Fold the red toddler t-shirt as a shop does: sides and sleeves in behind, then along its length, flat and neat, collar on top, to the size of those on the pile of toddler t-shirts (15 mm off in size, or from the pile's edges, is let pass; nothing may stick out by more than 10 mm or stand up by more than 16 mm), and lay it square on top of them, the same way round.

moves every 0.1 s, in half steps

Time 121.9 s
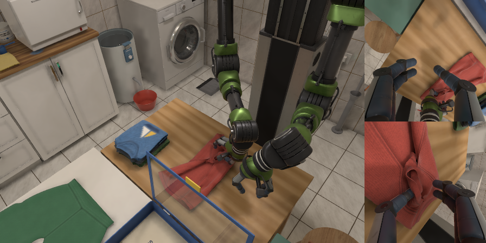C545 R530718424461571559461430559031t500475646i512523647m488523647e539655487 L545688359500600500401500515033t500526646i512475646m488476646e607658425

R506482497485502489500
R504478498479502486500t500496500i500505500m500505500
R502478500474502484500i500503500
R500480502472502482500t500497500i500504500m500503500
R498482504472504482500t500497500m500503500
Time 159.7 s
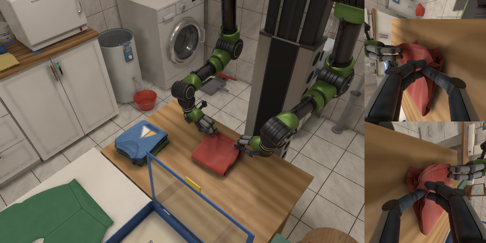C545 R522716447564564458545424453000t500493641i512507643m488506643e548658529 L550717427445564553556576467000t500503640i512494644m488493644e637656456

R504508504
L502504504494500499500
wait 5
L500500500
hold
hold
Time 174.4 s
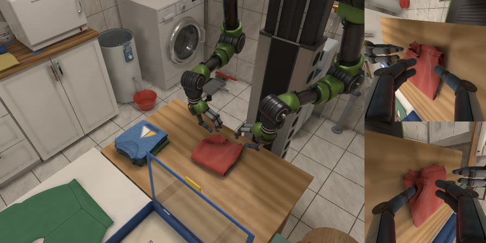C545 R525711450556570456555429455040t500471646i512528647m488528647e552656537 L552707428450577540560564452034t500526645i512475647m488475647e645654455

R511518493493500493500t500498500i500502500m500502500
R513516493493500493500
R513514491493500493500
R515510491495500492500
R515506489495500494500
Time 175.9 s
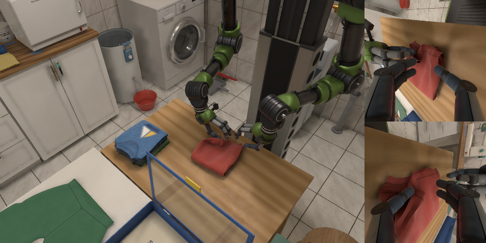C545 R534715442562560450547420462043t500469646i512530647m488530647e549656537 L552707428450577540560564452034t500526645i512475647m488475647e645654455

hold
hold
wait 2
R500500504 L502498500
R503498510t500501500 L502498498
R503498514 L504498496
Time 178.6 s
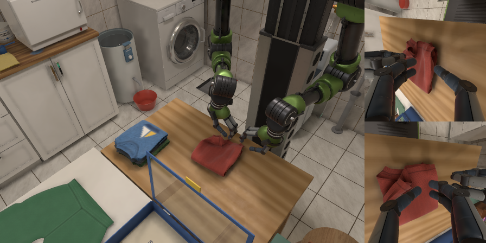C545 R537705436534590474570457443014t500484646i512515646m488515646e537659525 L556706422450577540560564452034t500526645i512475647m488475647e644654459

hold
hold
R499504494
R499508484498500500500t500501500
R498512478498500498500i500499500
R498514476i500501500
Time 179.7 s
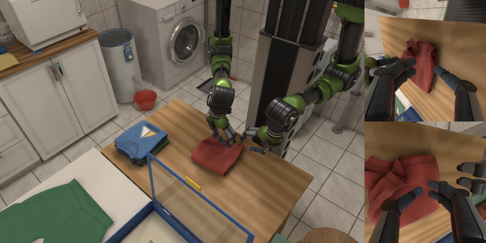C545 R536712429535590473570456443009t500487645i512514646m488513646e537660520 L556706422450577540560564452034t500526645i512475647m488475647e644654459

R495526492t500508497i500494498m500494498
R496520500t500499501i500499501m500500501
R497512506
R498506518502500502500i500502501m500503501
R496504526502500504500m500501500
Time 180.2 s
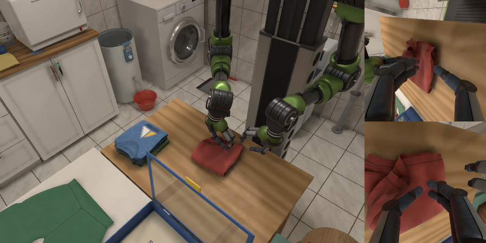C545 R535716430534590473570457443009t500487646i512513647m488513647e537660520 L556706422450577540560564452034t500526645i512475647m488475647e644654459

R497502530502500504500t500499500
R497502532502500504500
R495502531502500504500
R495504531504500504500
R495504529
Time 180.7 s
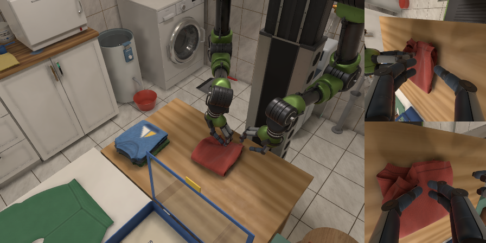C545 R534717436531592475571460442009t500486646i512513646m488513647e538659525 L556706422450577540560564452034t500526645i512475647m488475647e644654459

R496504526502500504500
R496504526502500504500
R496504524
R496502522502500502500
R496502522502500502500
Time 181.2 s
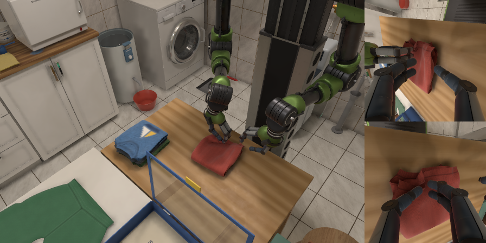C545 R533717442530593477572462442009t500486646i512513646m488513647e538659530 L556706422450577540560564452034t500526645i512475647m488475647e644654459

R496502522502500504500
R496504520
R498504516502500502500
R498502516502500502500
R498502516
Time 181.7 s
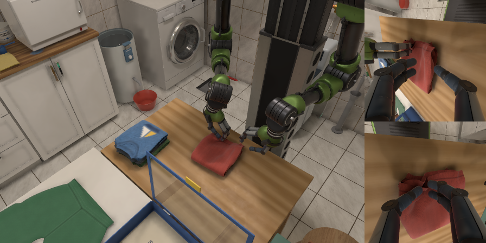C545 R532718446528593478573465441009t500486646i512513646m488513647e539658533 L556706422450577540560564452034t500526645i512475647m488475647e644654459

R497502514
R497502508500500502500
R498500504
hold
hold
R500492500
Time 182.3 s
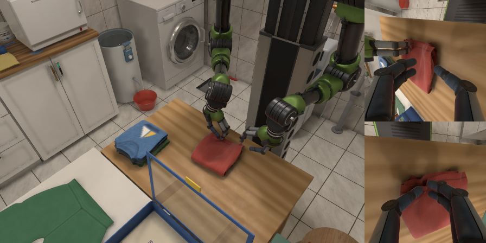C545 R531719447527594478573465441009t500486646i512513646m488513647e539658534 L556706422450577540560564452034t500526645i512475647m488475647e644654459

R500486502t500499500i500501500m500501500
R500478502498500498500
R498476502498500496500t500497500i500503500m500503500
R494470503495500494500t500497500m500503500
R488468505495500492500t500496500i500504500m500504500
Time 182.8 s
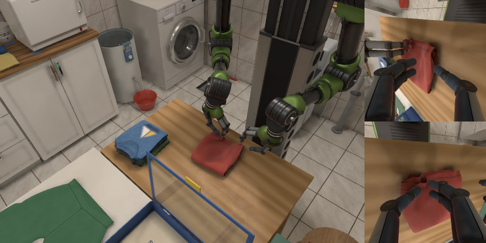C545 R531714447529593477572463442014t500484646i512515646m488515647e539658535 L556706422450577540560564452034t500526645i512475647m488475647e644654459

R479462508491500489500t500495500i500505500m500505500
R467460513491500487500
R461468516489500487500t500495500i500506500m500506500
R463478515491500489500i500504500m500504500
R471488513491500491500t500496500i500504500m500504500
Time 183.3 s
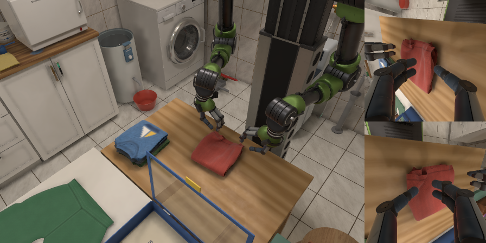C545 R524707450537588471568452445028t500477646i512522646m488522647e544657537 L556706422450577540560564452034t500526645i512475647m488475647e644654459

R475494512493500493500t500497500i500503500m500503500
R481496510493500495500
R485498509495500494500
hold
hold
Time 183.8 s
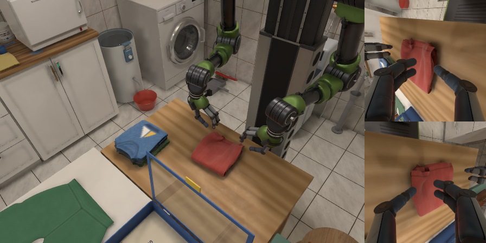C545 R520706452542585467566447447033t500474646i512525646m488525647e548656537 L556706422450577540560564452034t500526645i512475647m488475647e644654459

hold
hold
R496500500 L492500505498500498500t500498500i500502500m500502500
R492502501t500499500i500501500m500501500 L483500510495500494500t500492498i500506498m500506498
R488504499498500498500 L475500512495500492500t500497499i500503499m500502499
R488506499t500499500i500501500m500501500 L471500513493500493500t500490497i500508498m500508498
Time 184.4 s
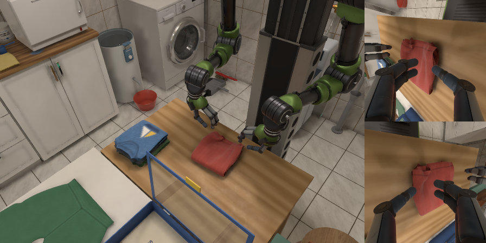C545 R519706452542584467566446447035t500474646i512525647m488525647e548657536 L554706423452579538562562451026t500521644i512479646m488478645e643655455

R490508497t500499500i500501500m500501500 L469502513493500491500t500499501i500501501m500501501
R492508497498500498500t500498500i500502500m500502500 L469502515493500491500t500496500i500503500m500503500
R492508497498500496500t500499500 L467502515493500491500t500488496i500510497m500509497
R492510497498500496500t500498500i500502500m500502500 L467504515491500489500t500498501i500504501m500503501
R491512493498500496500 L463506515491500489500m500501501
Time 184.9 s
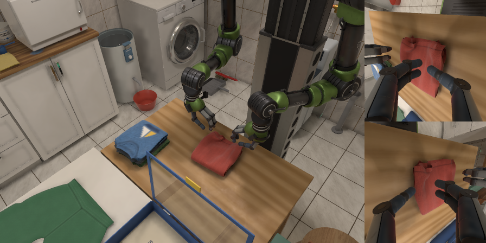C545 R517708451544583465564444448038t500472646i512527647m488527647e548657534 L547707426458584534566554448008t500511642i512487645m488486644e639657448

R491514491496500496500t500498500i500502500m500502500 L461510516489500487500t500501501i500499501m500499501
R493516491495500494500 L461514514489500485500t500501501i500501500m500501501
R493518491493500495500t500498500i500502500m500502500 L463518513489500485500t500496499i500504499m500503500
R495518490493500495500 L469520511489500487500t500489496i500510497m500508497
R497518492495500494500 L477522510491500489500t500499500i500501500m500501500
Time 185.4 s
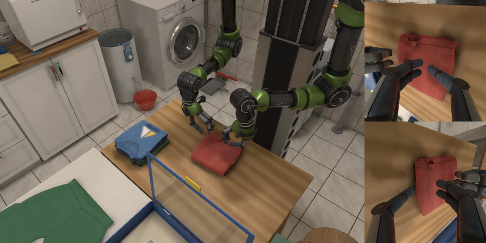C545 R515712448548580462562439450043t500469646i512530647m488530647e548658532 L539710429467591526571542444005t500510643i512489645m488488645e628659442

R499516492495500494500 L485524509493500493500t500494498i500505498m500506498
R501514492t500499500i500501500m500501500 L491526507495500492500t500506503i500496502m500498502
R503512492498502496500 L492526505495500494500
R503510492498502498500 L494526505i500496502
R505506493498500498500 L498520502498500498500
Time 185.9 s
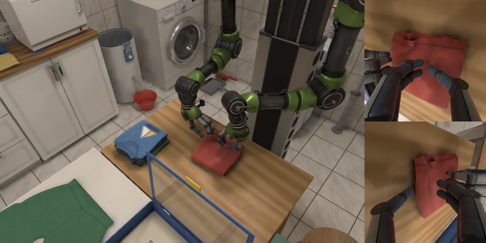C545 R515715446550577460560436451045t500468646i512531647m488531647e547658530 L536716430472594522573535442008t500513645i512488646m488488646e624659440

R507504493 L502514500
R510502495 L506508497
R508500495 L510506495
R508498495 L513504493
R508498495 L513502493
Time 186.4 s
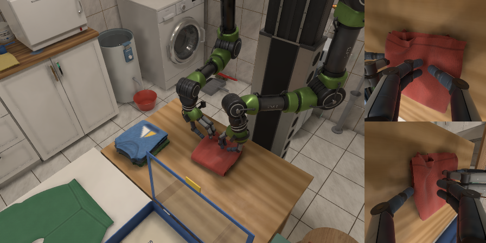C545 R516716445551577460560436452045t500468646i512531647m488531647e547658530 L537719429473594522573535442009t500514645i512488647m488488646e624659441

R508498495 L513500493
R508500497 L513500493
R508500497 L511500493
R508500497 L511500493
R508498497 L509498493
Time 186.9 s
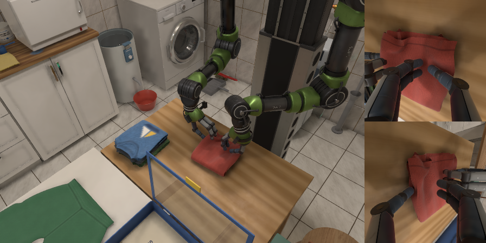C545 R518716444550577460560436452045t500468646i512531647m488531647e546658530 L539719428473594522574535442009t500514645i512488647m488488646e626659441

R506498495 L509498493
R506498495 L508498495
R506500497 L508500495
R506500497 L508500497
L508500497
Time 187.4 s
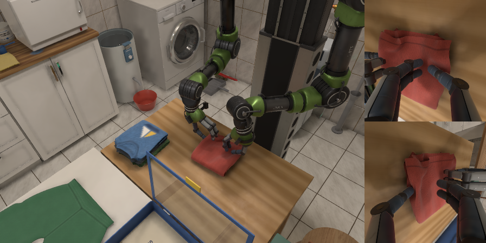C545 R519716443550577460560436452045t500468646i512531647m488531647e546658530 L541719426473594522574535442009t500514645i512488647m488488646e628659442

hold
hold
hold
R500498502 L500494502t500502500i500498500m500498500
R499498506 L500488502t500503500i500497500m500497500
R497498508 L500484502
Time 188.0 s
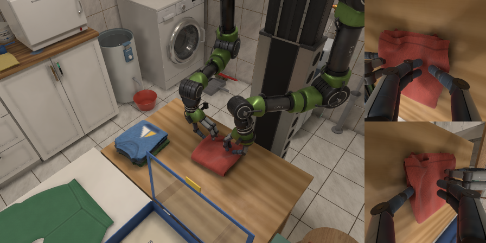C545 R519716443550577460560436452045t500468646i512531647m488531647e546658530 L541718426473594522574535442012t500515645i512486647m488486646e628659442

R495498509502500502500 L500482502t500503500i500497500m500497500
R495496509502500504500 L502482504
R495496511502500504500 L502482504t500504500i500496500m500496500
R497496510505500506500 L504484504
R497496510505500508500 L506486501t500504500i500496500m500496500
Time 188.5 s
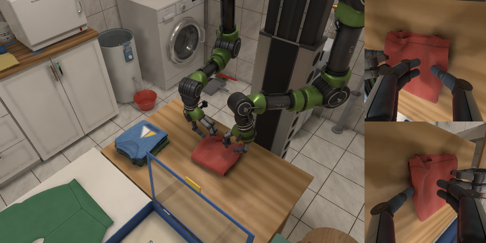C545 R517715445549578462561438451045t500468646i512531647m488531647e546658531 L541714426473594522574535442021t500520645i512482647m488482647e628659442

R501494512507500509500 L512490499500500498500t500504500i500495500m500495500
R505494514511500513500 L520490494t500504500
R509492515514500517500 L527492489498500498500t500506500i500494500m500494500
R512494517516500521500 L531494487t500504500i500496500m500496500
R513498513516500521500 L527498491498500498500t500505500i500495500m500495500
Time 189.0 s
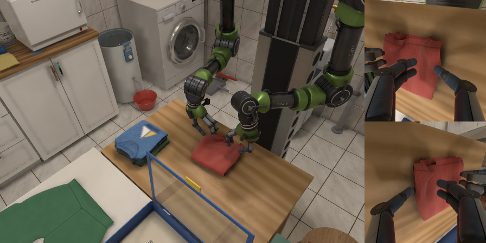C545 R518714448540586468567449446045t500468646i512531647m488531647e545658533 L546712425474594521574534442034t500526646i512475647m488475647e631659443

R513502509516500519500 L520502496498500498500i500496500m500496500
R513508505514500517500 L512512499496502496500t500503500
R510516501514502517500t500501500i500499500m500499500 L508520501496502496500t500502500i500498500m500498500
R508520499511502515500 L506528501498502496500
R506520497509500511500 L504528502498500496500i500499500m500499500
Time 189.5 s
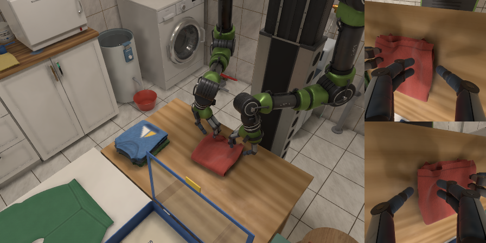C545 R520717449527594478572465440044t500469646i512530647m488530647e542658533 L549715424476595519574531440043t500530646i512471647m488471647e633658443

R506518497505500508500 L502526502
R506516499504500504500 L500520502
R506514499 L500518502
R504512500502500502500 L500514502
R504512498 L500512502
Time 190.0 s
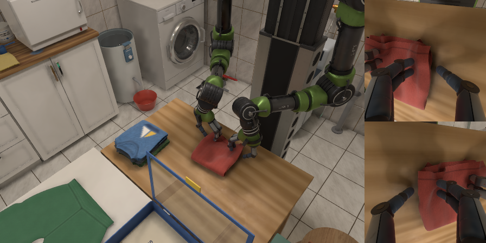C545 R521720448524595481574470439044t500469646i512530647m488530647e541658532 L549720424477596519575529440043t500531646i512470647m488470647e632658443

R504510498 L498510502
R504510500 L498510502
R502508500 L498508504
hold
hold
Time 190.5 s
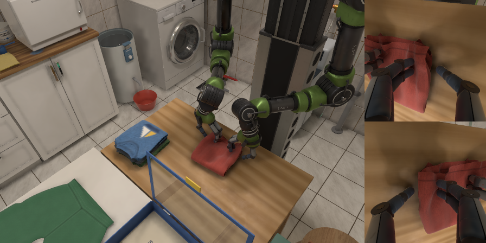C545 R521722448523596482574471439043t500470645i512530647m488530647e540658531 L548722425477596518575529440043t500530645i512470647m488470647e632658443

hold
R504504498t500501500m500499500 Li500501500
R506502497t500505499i500496499m500495499 L498502504t500495499i500505499m500504499
R506502497t500515496i500488497m500488497 L496502504t500485496i500512497m500512497
R506502497t500518494i500485496m500485496 L496502504t500481494i500515496m500515496
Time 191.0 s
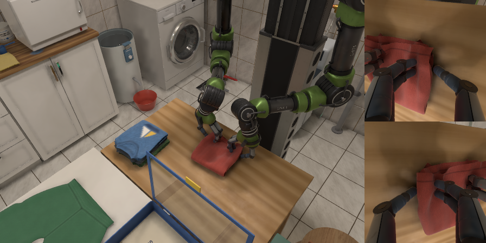C545 R522723448523596482574471439026t500479643i512523645m488522645e540658531 L548723425477596518575529440026t500521643i512478645m488477645e632659442

R504500498t500523491i500481494m500481494 L496500504t500477491i500519494m500519494
R506500497t500517494i500485496m500485496 L499500506t500480492i500518495m500518495
R506500497t500509498i500490498 L499502506t500489496i500511497m500512497
R506500497t500502501i500495500m500495500 L498502504t500498502i500505500m500506500
R504500498t500500502i500497501m500497501 L498502504502500502500t500501503i500502501m500503501
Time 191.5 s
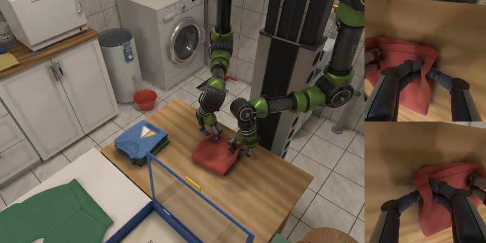C545 R523723447523595482574470439001t500493640i512512643m488511643e540658531 L547723426477596519574529440000t500507640i512490643m488490643e631659442

R504500498498500498500t500498502i500498501m500499501 L496500504502500504500t500502503i500501501m500501501
R504500498496500496500t500498503i500499501m500500501 L496500504502500504500t500502502i500500501m500500501
R506500497495500494500m500499500 L496500504502500504500t500502502
R506502499495500494500t500500501i500499500m500499500 L496502504502500504500t500502502i500499501m500499501
R504502500t500503500i500497500m500497500 L498502504505500506500t500500501i500500501m500500501
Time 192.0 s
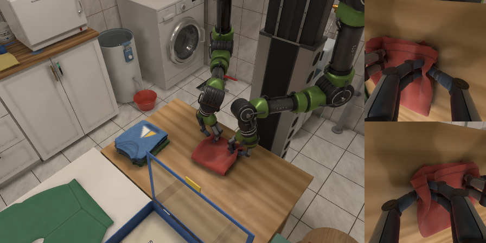C545 R524723446526594479573466440003t500490643i512511645m488511644e540658531 L546723427474594521574533441004t500510643i512490644m488489645e632658442

R504502500496500496500t500507497i500494498m500494498 L498502504t500495498i500504499m500504499
R504500498496500496500 L498502504504500504500t500493497i500506498m500506498
R504500498t500504499i500496499m500496499 L496500502502500504500t500496499i500504499m500504499
Rt500502500i500498500m500498500 Lt500499500i500502500m500502500
Rt500501500m500499500 L500500500t500500501i500501501m500501501
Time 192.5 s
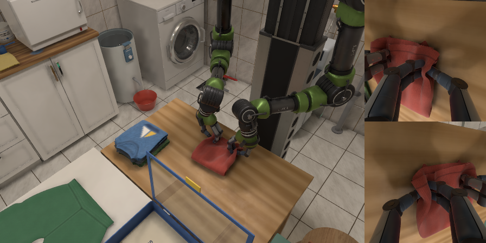C545 R524723446528593477572464441001t500491643i512511646m488510645e540658532 L546723427472593523573536442001t500509643i512491645m488491645e632658443

Rt500503499i500496499m500497499 Lt500498500i500503500m500503500
Rt500513494i500488495m500489496 Lt500488495i500510496m500510496
Rt500522487i500481490m500482491 Lt500478487i500518491m500519491
Rt500524485i500479489m500480490 Lt500476485i500521489m500521489
Ri500480490
Rt500522487 Li500520490
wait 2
R500496502500500496500 L502498500504500502500
R500492502497500490500 L502494500507500505500
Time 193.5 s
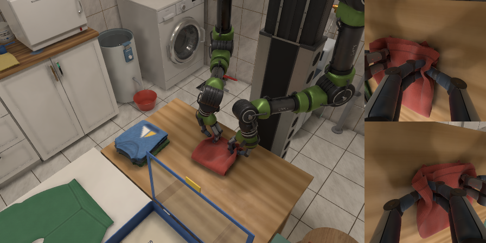C545 R524723446529593477572463441000t500494642i512508645m488508644e540658532 L546723427471593524572537442000t500507643i512492645m488493645e632658443

R498488502495500486500 L502490500511500507500
R498486502494500482500 L502486500515500509500
R498486502492500481500 L502484498519500510500
R498486502492502479500 L502484498519500512500m500519490
R498486502494502478500 L502486498519498512500
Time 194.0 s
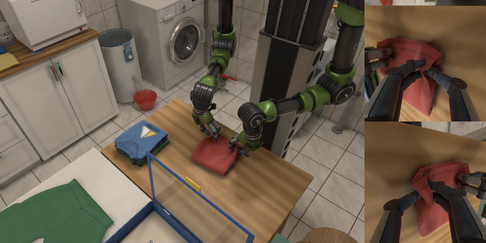C545 R524720446542586472565450443000t500494642i512508645m488508644e543658532 L546720427465587535569550448000t500506642i512492645m488494645e634658445

R498486500494502480500 L502486498519498510500
R498488500496500482500 L502488498517498508500
R498492500497500486500 L502490498513500507500
hold
hold
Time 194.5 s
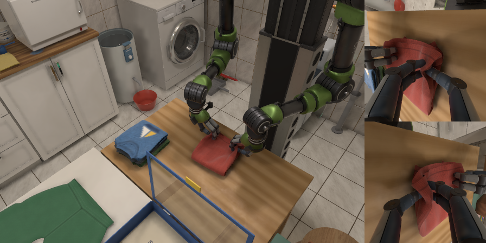C545 R524718446551581470559442444000t500494642i512508645m488508644e544658530 L546718426460581544567558454000t500506642i512492645m488494645e634658448

hold
hold
R500502502498502500500 L500504504494500497500
R502506502496502502500 L500508504487500493500
R502508504494500505500 L498512504481500490500
R502510502492500505500 L498512504477500488500
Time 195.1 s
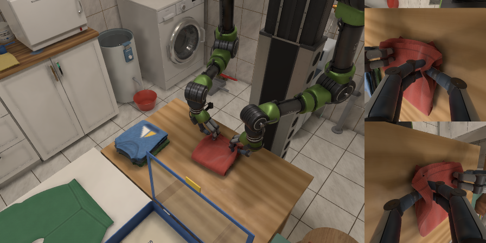C545 R524719446550581468560441445000t500494642i512508645m488508644e544658531 L546719427464586537569551449000t500506642i512492645m488494645e634658446

R500510502492500505500 L498512504477502488500
R500508502494500505500 L500510504479502490500m500518490
R502506502 L500508504487502493500t500484492i500514494m500512494
R502502502498500502500 L500504502494500497500t500498499i500502499m500501499
Lt500508503i500494502m500493502
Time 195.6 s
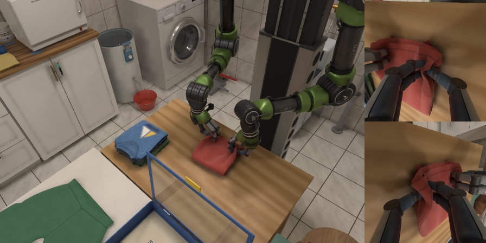C545 R524720446548581465561441447000t500494642i512509645m488508644e545658533 L545721427469591527571541443000t500507643i512492645m488492645e633658444

Lt500510503i500492502m500492502
Lt500510503i500492502m500492502
Lt500508502i500496501m500496501
Lt500502501i500499500m500499500
hold
L504498500498500498500
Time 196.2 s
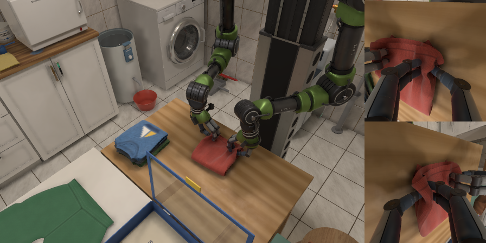C545 R524720446548581465561441447000t500494642i512509645m488508644e545658533 L545721427469591527571541443015t500517646i512485647m488485647e633658444

L504494500496500496500t500502500i500497500m500497500
L504494500494500497500t500503499
L504496500493500495500i500497500m500497500
L504498500491500493500t500503500i500496500m500496500
L504498500491500491500t500503500i500496500m500496500
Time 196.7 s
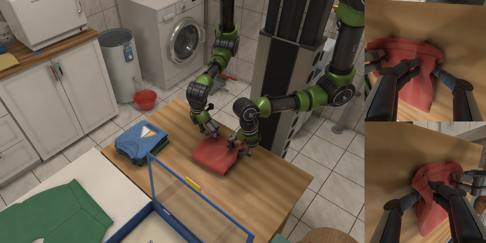C545 R524720446548581465561441447000t500494642i512509645m488508644e545658533 L546721426473594522573535441023t500521646i512481647m488481647e633658443

L504500500491500489500t500505500i500494500m500494500
L504500500491500489500t500503500i500497500m500496500
L502502500489500487500t500505500i500495500m500495500
L502504500489500487500
L500506500489500487500t500504500i500496500m500496500
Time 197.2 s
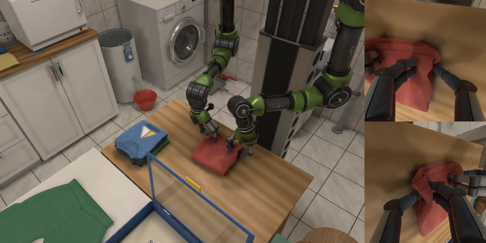C545 R524720446548581465561441447000t500494642i512509645m488508644e545658533 L547721426482597514576523439035t500527646i512474647m488474647e629659441

L500508502489500487500
L500506502491500489500
L500506502493500491500
L500506502495500494500
L500506502
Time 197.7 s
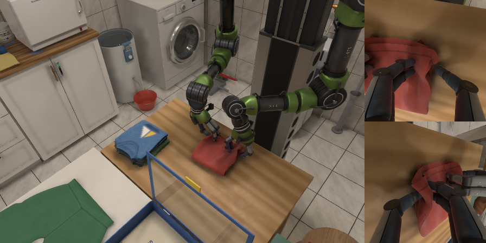C545 R524720446548581465561441447000t500494642i512509645m488508644e545658533 L547723426489599509577514438039t500529646i512473647m488473647e625659440

L502504502498500496500
L500502502
hold
hold
hold
L500502502500500502500t500497499i500502499m500502499
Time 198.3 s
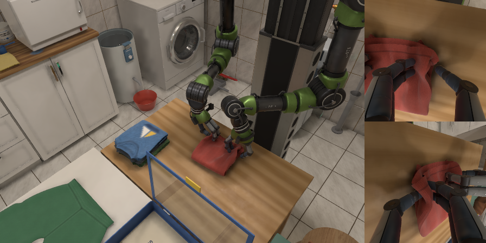C545 R524720446548581465561441447000t500494642i512509645m488508644e545658533 L547723426490599508577513438039t500528646i512473647m488473647e624659440

L500502502502500504500t500492498i500506499m500506499
L498502504505500506500t500497500i500502500m500502500
Lt500490497i500508498m500508498
L498500504504500504500t500481493i500517495m500516495
L498500504502500504500t500472487i500524492m500524492
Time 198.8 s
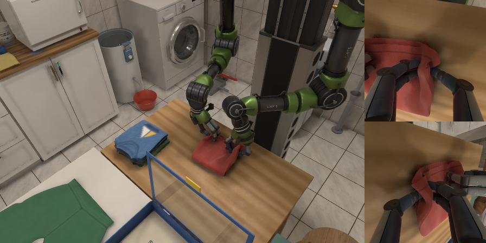C545 R524720446548581465561441447000t500494642i512509645m488508644e545658533 L546723427487599511577517438009t500511640i512485643m488485643e625659440

L496500504502500504500t500478489i500520493m500520493
L498500504503500506500t500486494m500514496
L498500504505500506500t500488495i500512496m500512496
L498502504505500506500t500486494i500514495m500513495
L496502504505500506500t500485493m500514495
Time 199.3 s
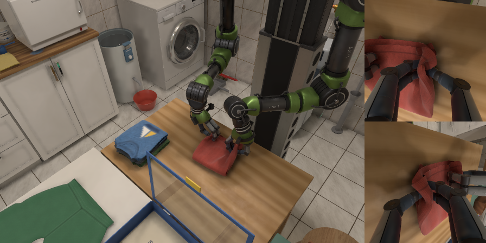C545 R524720446548581465561441447000t500494642i512509645m488508644e545658533 L545723428483598513576522439003t500509640i512489644m488489643e626659441

L496502502505500506500t500486494i500514495m500513495
L498500502i500513496m500512496
Lt500488495i500512496m500511496
Lt500489496i500511496m500510497
Lt500491497i500509497m500508497
Lt500493498i500507498m500507498
Lt500495499i500506498m500505498
hold
Lm500506498
Lt500494498
Lt500490496i500510496m500509497
Lt500481490i500517492m500517493
L500504502t500478488i500520491m500520491
Lt500478487i500521490
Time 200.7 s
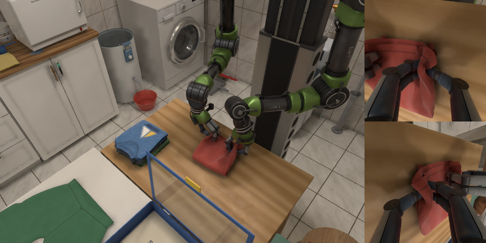C545 R524720446548581465561441447000t500494642i512509645m488508644e545658533 L545723428481597515576524439003t500509642i512489645m488489645e627659441

hold
hold
R500498500500500498500 L500498500504502504500
R500494500500500496500 L502494500509500507500
R500492500501500494500 L502490500513500511500
R500488500501500494500 L504488498515500513500
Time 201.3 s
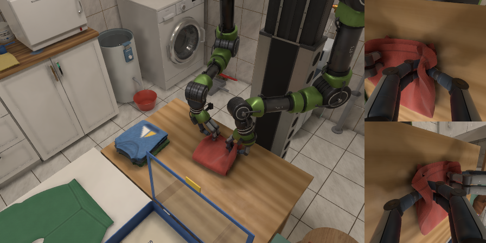C545 R524720446550579465559440447000t500494642i512509645m488508644e545658533 L545722428477595521574531441002t500509642i512489645m488489645e629659441

R500488500501500490500 L504484498517500514500
R498486500501502488500 L504480496520498516500
R498486500501502486500 L504480496526498516500
R498486500501502486500 L502480496530498515500
R498486500503500486500 L502480496532496515500
